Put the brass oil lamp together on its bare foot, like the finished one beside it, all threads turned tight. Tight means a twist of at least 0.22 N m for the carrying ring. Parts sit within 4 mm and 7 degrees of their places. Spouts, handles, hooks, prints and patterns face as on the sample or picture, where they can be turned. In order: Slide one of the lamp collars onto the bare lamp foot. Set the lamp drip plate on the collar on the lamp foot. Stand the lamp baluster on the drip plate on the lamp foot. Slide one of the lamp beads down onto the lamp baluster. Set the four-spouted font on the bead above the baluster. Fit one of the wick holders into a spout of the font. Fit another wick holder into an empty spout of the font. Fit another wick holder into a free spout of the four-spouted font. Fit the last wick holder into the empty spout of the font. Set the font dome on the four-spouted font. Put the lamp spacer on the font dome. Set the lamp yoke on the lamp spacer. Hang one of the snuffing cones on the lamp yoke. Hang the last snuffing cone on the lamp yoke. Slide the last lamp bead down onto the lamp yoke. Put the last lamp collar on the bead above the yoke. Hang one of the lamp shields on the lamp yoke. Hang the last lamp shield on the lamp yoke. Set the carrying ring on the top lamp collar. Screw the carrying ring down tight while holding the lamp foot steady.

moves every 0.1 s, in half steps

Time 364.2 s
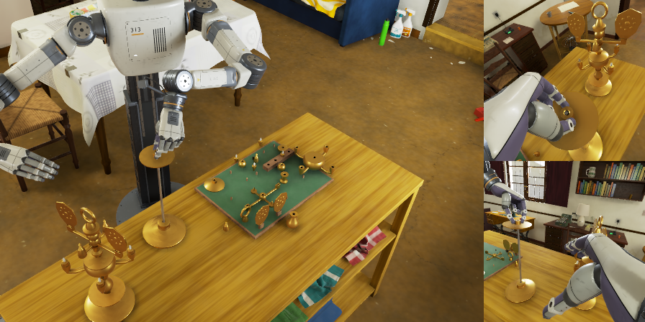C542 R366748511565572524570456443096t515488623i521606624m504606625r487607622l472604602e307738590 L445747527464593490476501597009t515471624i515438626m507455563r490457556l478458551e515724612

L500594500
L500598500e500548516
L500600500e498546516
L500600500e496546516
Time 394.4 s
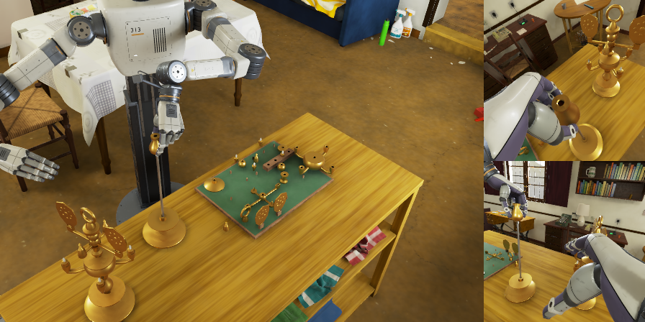C542 R366748511565572524570456443096t515488623i521606624m504606625r487607622l472604602e307738590 L445740527466593489464498593025t515481624i515427626m506454563r490458556l478458551e515712609

L500520500
L500526502
L502548502
L502570500
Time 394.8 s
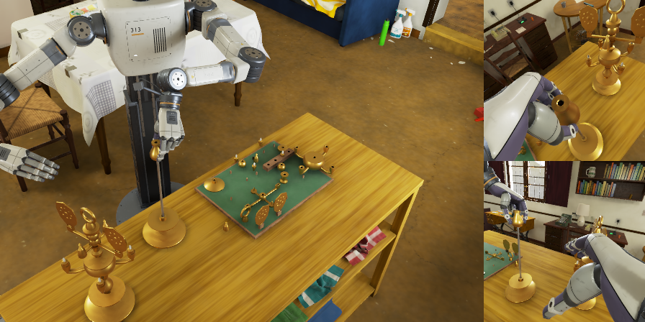C542 R366748511565572524570456443096t515488623i521606624m504606625r487607622l472604602e307738590 L446747527466593489464498593025t515481624i515427626m506454563r490458556l478458551e515716610

L500590500e505544511
L500596500e503542510
L500598502
L500600502
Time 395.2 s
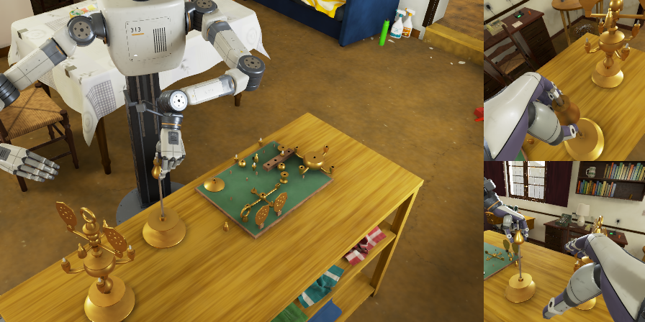C542 R366748511565572524570456443096t515488623i521606624m504606625r487607622l472604602e307738590 L446767527466593489464498593025t515481624i515427626m506454563r490458556l478458551e515725612

L500600502
L500600500
L500598500e487546511
L500600502e485544510
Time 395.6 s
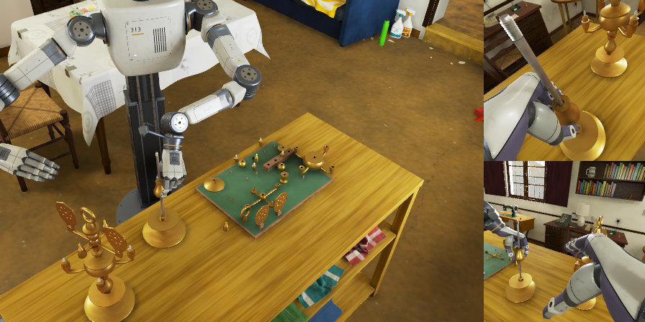C542 R366748511565573524570456443096t515488623i521606624m504606625r487607622l472604602e307738590 L445788527466593489464498593025t515481624i515427626m506454563r490458556l478458551e513736614

L500598502e483544510
L500596502e481546510
L500584500e479540508
L500566500e481530508
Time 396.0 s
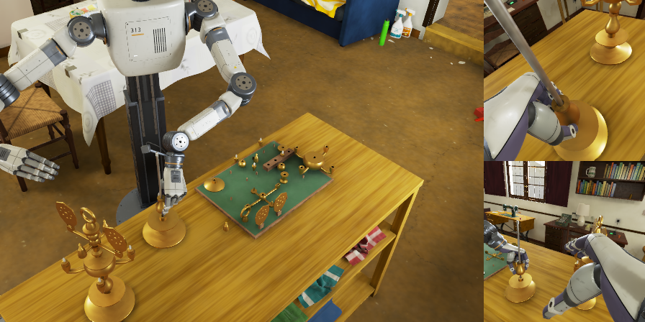C542 R366748511565572524570456443096t515488623i521606624m504606625r487607622l472604602e307738590 L445806527466593489464498593025t515481624i515427626m506454563r490458556l478458551e509745616

L500542502e487518505
L500524502
L500508500
hold
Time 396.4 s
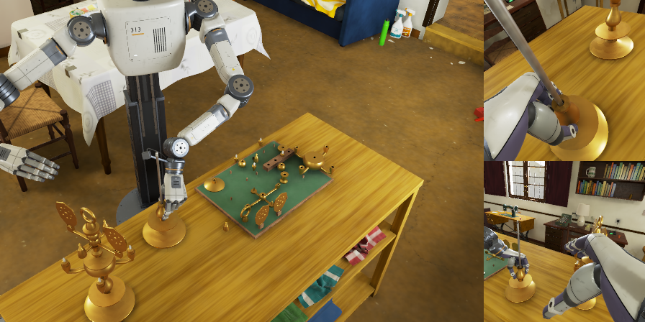C542 R366748511565572524570456443096t515488623i521606624m504606625r487607622l472604602e307738590 L445811527466593488464498593025t515481624i515427626m506454563r490458556l478458551e507748617

L502498500
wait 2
L500500500t501491498i501509498
L500498500t500501500i500501500
Lt500502500i500498500
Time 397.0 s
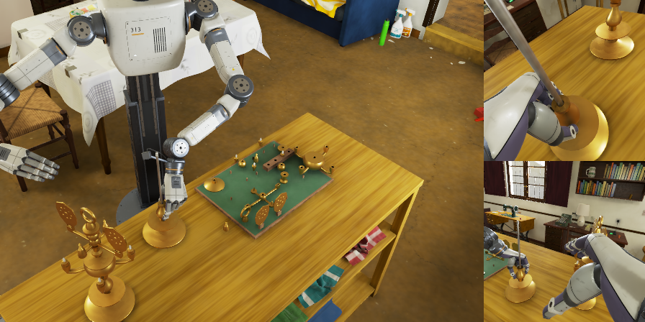C542 R366748511565572524570456443096t515488623i521606624m504606625r487607622l472604602e307738590 L445811527466593488464498593026t515482624i515427626m506454563r490458556l478458551e507748617

Lt500503500i500496500
Lt500507500i500491500m500501503r500501502l500501501
Lm500501506r500501504l501503503
Lt500503500i500496500m500500506l501502505
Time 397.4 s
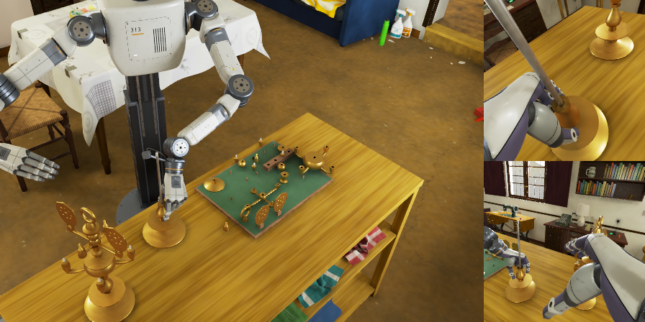C542 R366748511565572524570456443096t515488623i521606624m504606625r487607622l472604602e307738590 L445811527466593488464498593036t514488624i514419626m506456566r490459558l478460552e507747617

Lm500500506r500501506
L509494505m500501505
L525482511m500501504r500501504l500500502
L546470525500498500500r500500502
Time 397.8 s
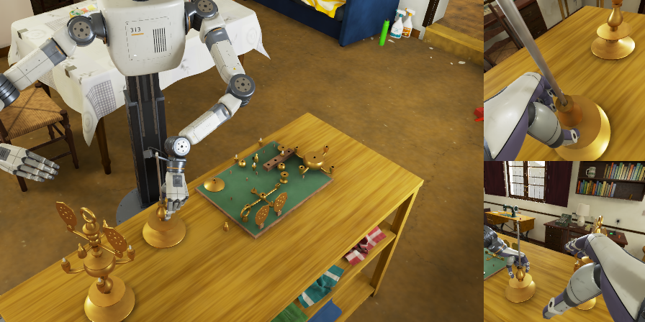C542 R366748511565572524570456443096t515488623i521606624m504606625r487607622l472604602e307738590 L447809528467594488464498593037t515489624i514418626m506456573r490460564l478461557e509747618

L565468545500492500500r500500502l500500502
L573478566498484502500e578498555
L571496584498474502500l501500502e573510568
L564510594498470502500e562520575
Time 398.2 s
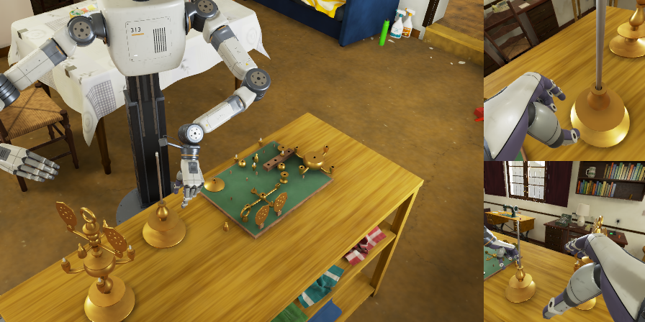C542 R366748511565572524570456443096t515488623i521606624m504606625r487607622l472604602e307738590 L461805540467593484454499589036t515489624i514418626m506456574r490460566l478461559e524747628

L562516595498468502500e554522578
L562516595496468504500e552520580
L564516596496468504500
L564516596498468502500
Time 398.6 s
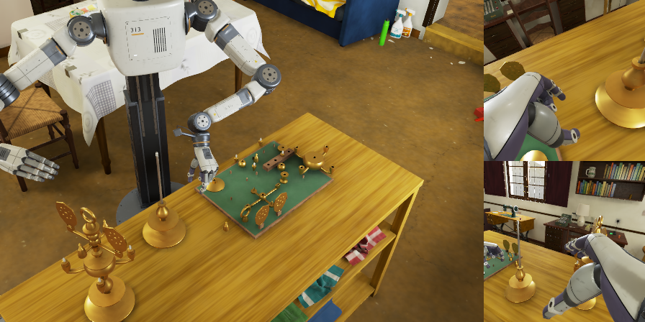C542 R366748511565572524570456443096t515488623i521606624m504606625r487607622l472604602e307738590 L473808558470592474436501577036t515489624i514418626m506456574r490460566l479461560e534751644

L564516596498468502500
L562516593498470502500e533502580
L562516595498470502500e533496580
L562514595498468502500e529492580
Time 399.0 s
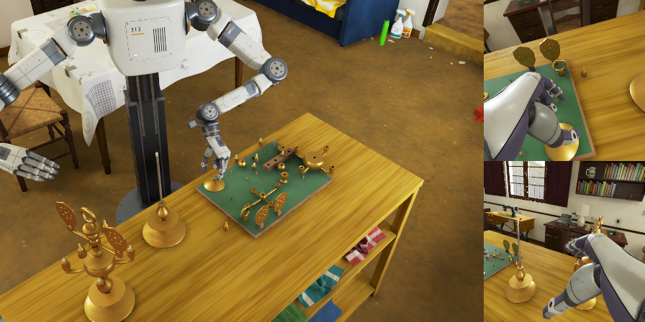C542 R366748511565572524570456443096t515488623i521606624m504606625r487607622l472604602e307738590 L486810577475591466421501561036t515489624i514418626m506456574r490460566l479461560e541752661

L562516595498468502500e525492581
L562514593498468502500e523486581
L562516595498468502500e521482579
L562516595496468504500e520476577
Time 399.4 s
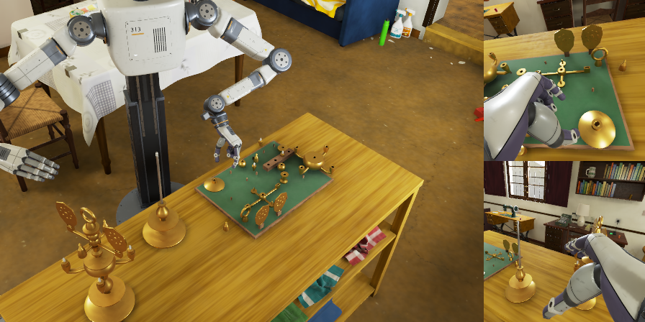C542 R366748511565572524570456443096t515488623i521606624m504606625r487607622l472604602e307738590 L499813596482590460409501542036t515489624i514418626m506456574r490460566l479461560e546749677

L562516593496468502500
L561520589498470502500
L558528579498470502500
L544536555498476502500
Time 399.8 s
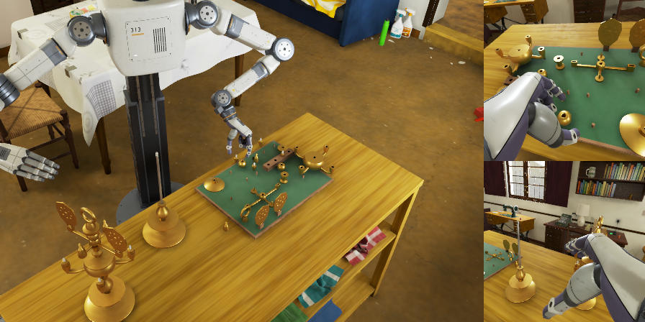C542 R366748511565572524570456443096t515488623i521606624m504606625r487607622l472604602e307738590 L511817614490588454402500522036t515489624i514418626m506456574r490460566l479461560e548744691

L524540523500486502500
L508534501500494500500
L501518494
hold
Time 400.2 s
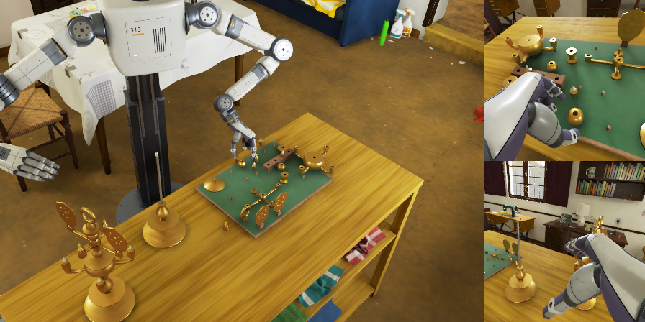C542 R366748511565572524570456443096t515488623i521606624m504606625r487607622l472604602e307738590 L515824616493588453401500515036t515489624i514418626m506456574r490460566l479461560e547746692

hold
hold
L498508496t500495500i500504500
L499516492
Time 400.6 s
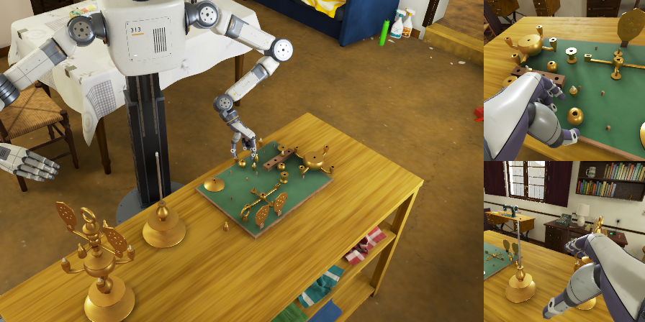C542 R366748511565572524570456443096t515488623i521606624m504606625r487607622l472604602e307738590 L514824616493588453401500515035t515488624i514419626m506456574r490460566l479461560e547746692

L499522490t501499500i501501500
L499522490t501494499i501506499m500500499r500500499l500500499e496510485
L497522490t500501500i500502500m500500501l501500500
L499520490t500494499i500507499m500500499l500500499
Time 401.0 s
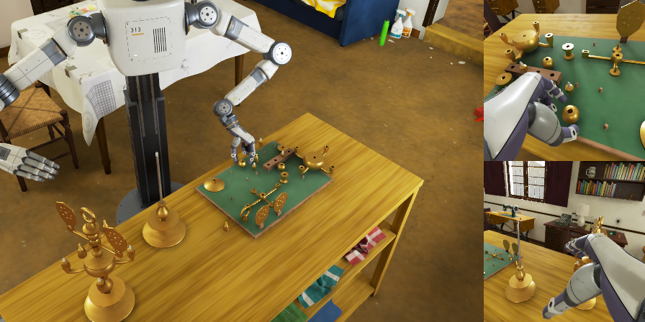C542 R366748511565573524570456443096t515488623i521606624m504606625r487607622l472604602e307738590 L514828614493588453401500515027t515483624i515424625m506456574r490460566l479461559e546749689

L499514494t500501500i500498500m500500501l500500501
Li500498500
hold
hold
hold
